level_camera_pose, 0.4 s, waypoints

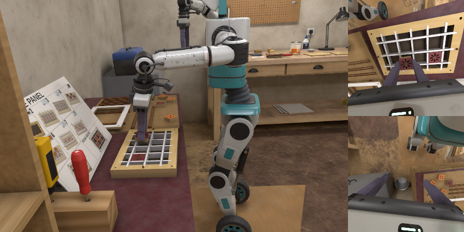R 62 169 1686, 0 100 0, -23 0 -97, 128. L -134 380 858, -13 98 15, -4 14 -99, 43. Base. Camera 450, -2 35 94, 100 5 0
R516542671500600500477500403128 L467595465487598515496514401043 B500500500

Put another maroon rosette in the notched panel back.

L466596464487598514496514401034
